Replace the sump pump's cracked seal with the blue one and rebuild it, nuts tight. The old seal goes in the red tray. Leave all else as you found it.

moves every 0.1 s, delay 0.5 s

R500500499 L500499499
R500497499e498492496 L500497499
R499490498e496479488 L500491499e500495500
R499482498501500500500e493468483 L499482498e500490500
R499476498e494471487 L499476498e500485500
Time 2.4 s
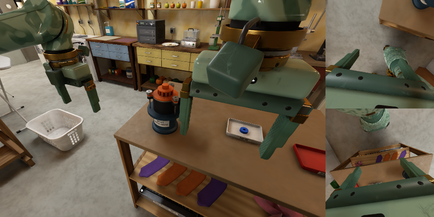C535 R522543290501600501408500539110e587497258 L437560340500600500592500460110e382521296 E523535

R500472499e498483498 L500473499501500500500e501480499
R500475500e499485499 L501475499e501479499
R500479500e496477493 L501478500e501480499
R500480500e495474491 L500480500e501480499
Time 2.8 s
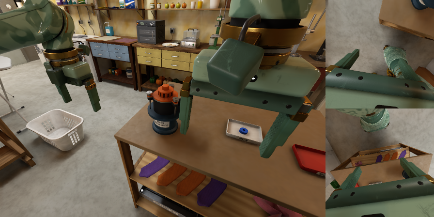C535 R523543290501600501408500539110e586494256 L437559341500600500592500460110e383521297 E523535

R500479499e496476493 L499480499e501480499
R500478500e497479496 L500478500e501480499
R501479501e497477495 L501479501e502480500
R501484501e494471490 L501484501e501481500
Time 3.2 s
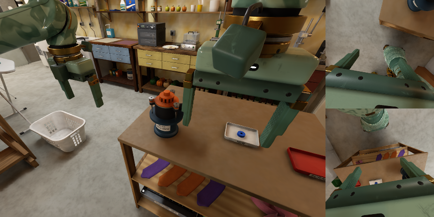C535 R524541294501600501408500539110e586494257 L439558344500600500592500460110e385524300 E523535

R500491500e496478493 L500491500499500500500e500489500
R500497500500500500500e499492498
hold
hold
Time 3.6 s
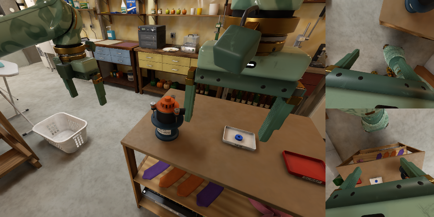C535 R525541297501600501408500539110e586493257 L440558347500600500592500460110e387524303 E523535

hold
hold
L500499499 B501500501
B503500505
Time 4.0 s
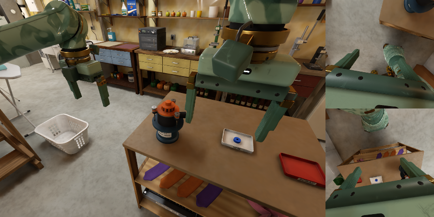C535 R526544299501600501408500539110e585491256 L441561349500600499592500460110e388525305 E523535

B506501511
B510501518
B513501524
B516502529
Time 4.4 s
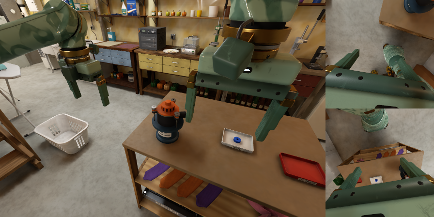C535 R526544299501600501408500539110e585491256 L441560349500600499592500460110e388525305 E523535

B519503534
B521503538
B523503542
B525503546
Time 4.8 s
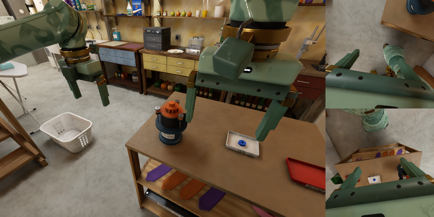C535 R526544299501600501408500539110e585491255 L441560349500600499592500460110e388525306 E523535

B527503549
B528504551
B529504552
B529504553
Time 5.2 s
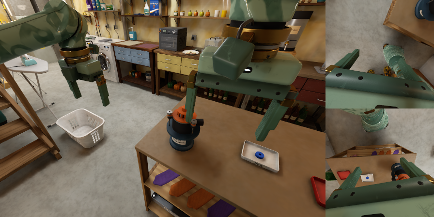C535 R526544299501600501408500539110e585491253 L441560349500600499592500460110e389525306 E523535

B529504553
B529504552
B529504551
B527504549
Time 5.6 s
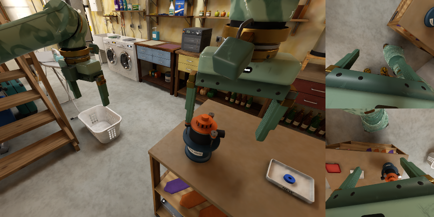C535 R526544299501600501408500539110e585491253 L441560349500600499592500460110e389525306 E523535

B525504546
B523503542
B522503538
B519502534
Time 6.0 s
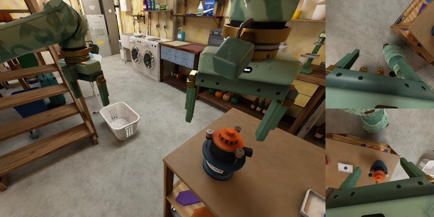C535 R526544299501600501408500539110e585491253 L441560349500600499592500460110e389525306 E523535

B516502529
B513501524
B510501518
B506501512
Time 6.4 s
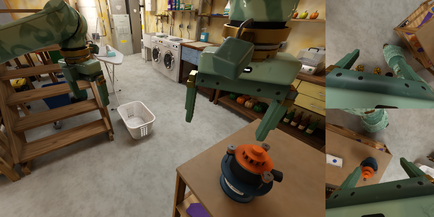C535 R526544299501600501408500539110e585491254 L441560349500600499592500460110e389525305 E523535

B503501506
hold
hold
hold
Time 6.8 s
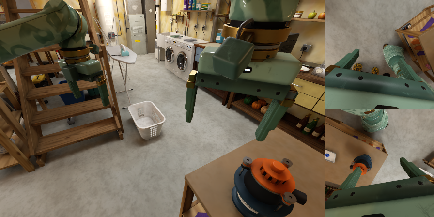C535 R526544299501600501408500539110e585491255 L441560349500600499592500460110e388525305 E523535

hold
hold
hold
E488503
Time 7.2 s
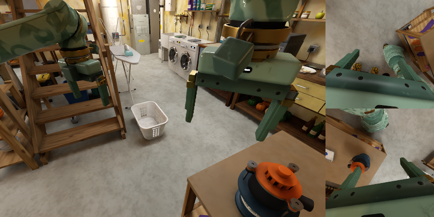C535 R526544299501600501408500539110e585491256 L441560349500600499592500460110e388525305 E523535

E463511
E428521
E397530
E377535
E374536
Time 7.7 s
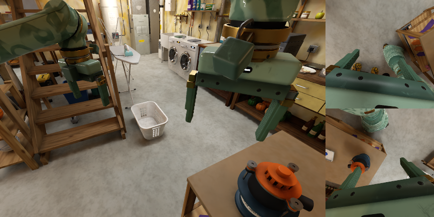C535 R526544299501600501408500539110e585491256 L441560349500600499592500461110e388525305 E523535

E389531
E419523
hold
hold
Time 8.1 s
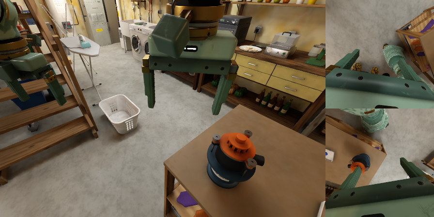C540 R504542305500600501400500509110e573489282 L407558327500600499599500490110e370523269 E505540

hold
hold
hold
hold
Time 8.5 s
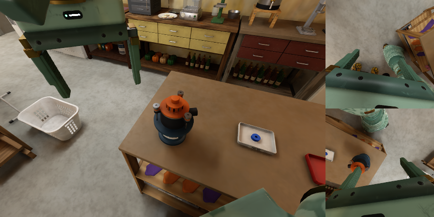C547 R470539301500600501406500465110e543486310 L374556279500600499594500534110e365520211 E480547

hold
R503500503500505500460
R506501508500512500460
R513505519500519500460
R521510529499524500462
R527517538499525500500
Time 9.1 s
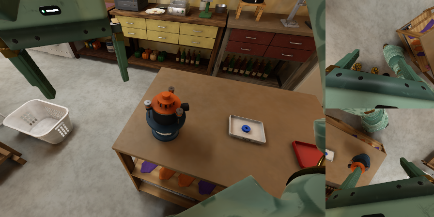C548 R467539300500600501408500461110e539486312 L372556274500600499592500538110e366520205 E477548

R530523543500523500500
R530526544500521500500
R530527543500519500500
R530528543500518500500
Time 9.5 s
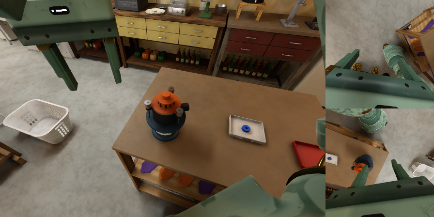C548 R470540304500600501403500476065e543486313 L372556274501600500592500538110e367520205 E477548

R530529543500518500500
R530530543501518500500
R530530543501519500500
R529531542500520500500
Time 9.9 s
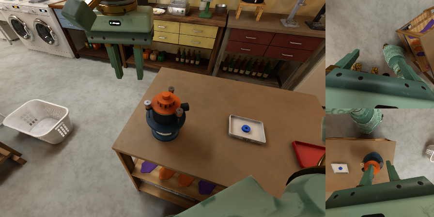C548 R481548319500600501400500507036e555490317 L372556274500600500592500538110e366520205 E477548

R527532540500522500500
R523530534500523500500
R518525526500522500500
R511516516501517500500
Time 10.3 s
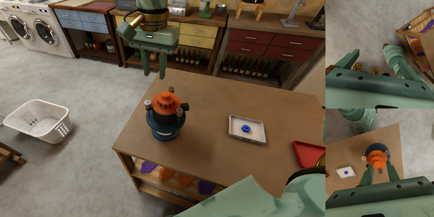C548 R495562340500600500407500537036e565498322 L372556274500600500592500538110e366520205 E477548

R505508507501511500500
R501503502
R500500500500502500500
hold
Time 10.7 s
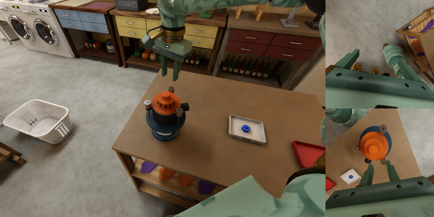C548 R507576357500600500423500564036e571507325 L372556274500600500592500538110e366520205 E477548

hold
hold
hold
hold
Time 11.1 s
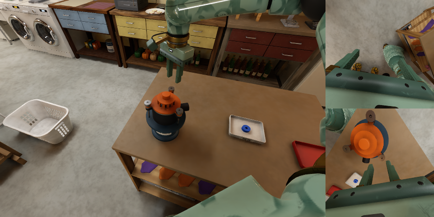C548 R510581361500600500436500577036e572509326 L372556274500600500592500538110e366520205 E477548

R500499499
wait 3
R499503500500502500500
R499507501500504499500
R498513502500507499500
R497517502500509499500
R498520502500508499500
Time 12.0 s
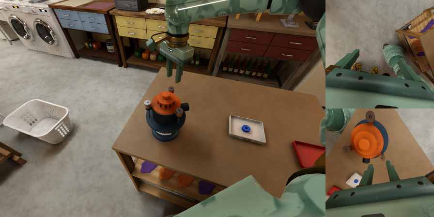C548 R510580361500600500437500577036e572509326 L372556274500600499592500538110e366520205 E477548

R499521501500506500500
R500519500501503500500
R500515500
R500509500
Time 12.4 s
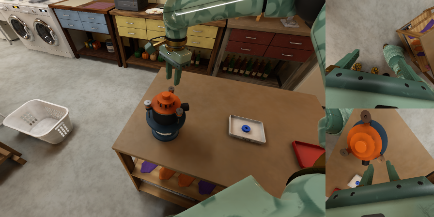C548 R509584362501600500443501582036e570509326 L372556274500600499592500538110e366520205 E477548

R500505500
hold
hold
R500499499500500500464
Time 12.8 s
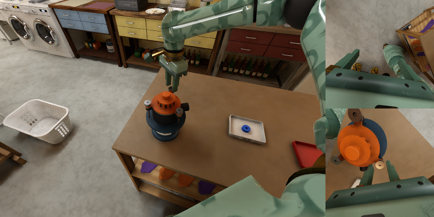C548 R509593362502600500449501586036e568513328 L372556274500600499592500538110e366520205 E477548

hold
hold
hold
hold
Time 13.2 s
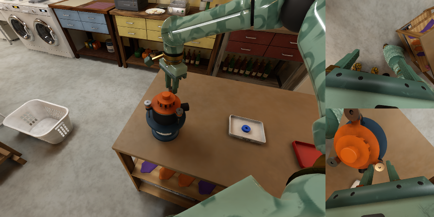C548 R508595362502600500449501586036e567515329 L372556274500600499592500538110e366520205 E477548

hold
R501499500500481500500
R501499500500462500500
R501499500500449500500
R500499500500442501500
R500499500499439500500
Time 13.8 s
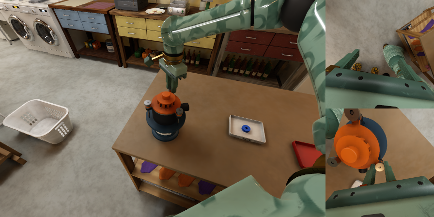C548 R508595362502600500449501586025e567514328 L372556274500600499592500538110e366520205 E477548

R500499500500439500500
R500499500500439500500
R500499500500439501500
R500499500500439501500
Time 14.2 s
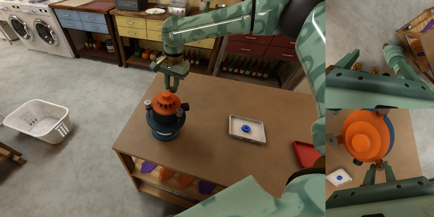C548 R509595362502600501410501544025e569518329 L372556274500600499592500538110e366520205 E477548

R500499500500439500500
R500499500499439500500
R500499500499439500500e502510500
R500499499500439501500
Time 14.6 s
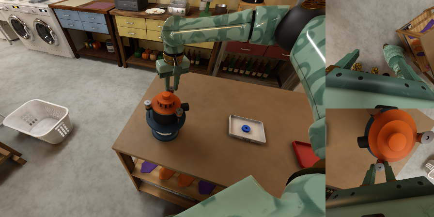C548 R509595362502600500410502457025e572525330 L372556274500600499592500538110e366520205 E477548

R500499499499439501500
R500499499499439501500
R500499499499439500500
R500499499500439500500
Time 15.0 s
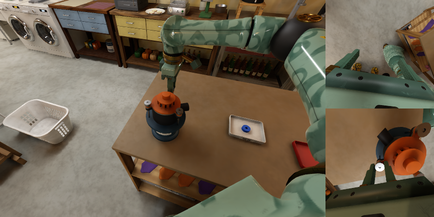C548 R509595362502600500467501406025e573531331 L372556274500600499592500538110e366520205 E477548

R500499499500439500500
R501499499500439500500
R501499499499439500500
R501499499499439500500
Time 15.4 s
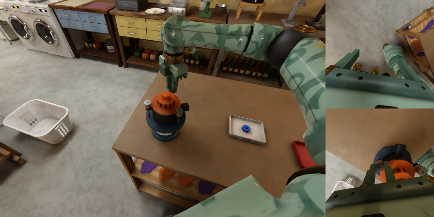C548 R508595362501600500562499422025e574536330 L372556274500600499592500538110e366520205 E477548

R501499499500440500500e500509499
R501499499500445500500
R501499499500454500500
R501499499500473500500
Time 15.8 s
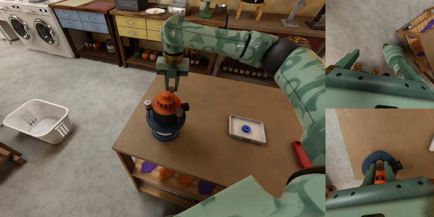C548 R508595362502600500600498500025e573542330 L372556274500600499592500538110e367520205 E477548

R502500499499490500500
hold
hold
R502500499500501500510
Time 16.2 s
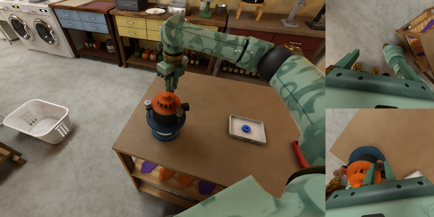C548 R508595362502600500567498574025e573546330 L372556274501600499592500538110e367520205 E477548

hold
hold
hold
R499499500500503500500
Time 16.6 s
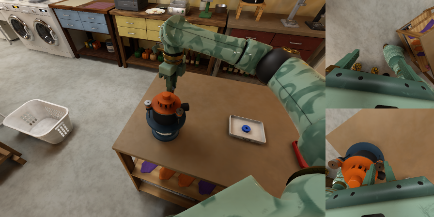C548 R508595362502600500554499584025e573548330 L372556274500600499592500538110e367520205 E477548

R500499500500519500500
R500500499500537500500
R500499499500550500500
R500499499500557500500
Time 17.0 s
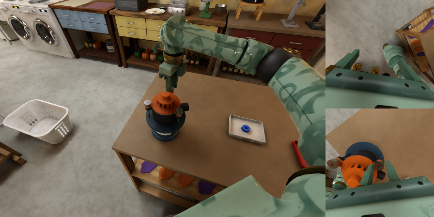C548 R509595362502600501555499584035e573548330 L372556274500600499592500538110e366520205 E477548

R500499500500560500500
R500500500500561500500
R500500500500561500500
R500499499500561500500
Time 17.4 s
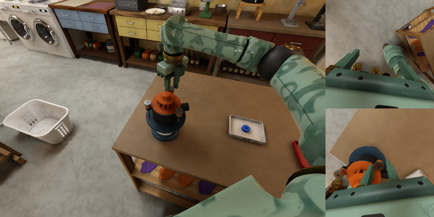C548 R508595362502600500581499559035e573546330 L372556274500600499592500538110e366520205 E477548

R500499499500561500500
R500499499500561499500
R500499500500561499500
R500499500500561500500
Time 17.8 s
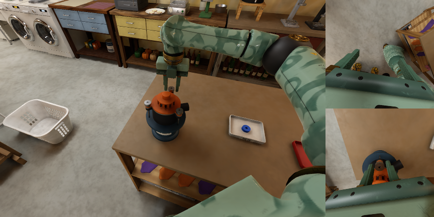C548 R508595362501600500597499475035e573541331 L372556274500600499592500538110e366520205 E477548

R500500499500561500500
R500500499500561500500
R500499500500561500500
R500499500500560500500e497484499
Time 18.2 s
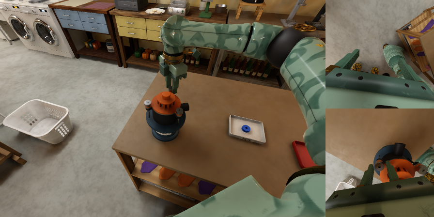C548 R508595362502600500540499409035e573536331 L372556274500600499592500538110e366520205 E477548

R500499500500560500500
R500499499500561500500
R501500499500561500500
R500500500500561500500
